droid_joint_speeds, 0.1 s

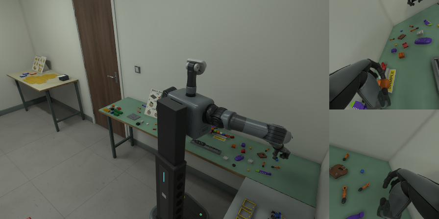R joints 24 95 -51 99 -126 37 -117, 498 -457 923, -1 0 -100, 91 -42 -1, 13, tips 17 26 107, 26 67 109, 6 44 75, -13 41 67. L joints 11 48 -46 122 23 -57 27, 471 106 901, 0 0 -100, -83 57 0, 11, tips 17 -27 108, 26 -64 109, 6 -45 64, -14 -43 57. Torso joints 757. Base. Camera -815 -817 1889, 55 69 -46, 78 -63 0

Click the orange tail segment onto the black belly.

[0.00, 0.00, 0.00, 0.00, 0.00, 0.00, 0.00, 0.86, 0.000, 0.000, 0.000, 0.000, 0.000, 0.000, 0.000, 0.000, 0.000, 0.000, 0.000, 0.000, 0.64, 0.25, -0.36, -0.18, 1.31, 0.35, -1.47, 1.00, 0.000, 0.000, 0.000, 0.000, 0.000, 0.000, 0.000, 0.000, 0.000, 0.000, 0.000, 0.000, 0.000, 0.000, 0.000, 0.00]
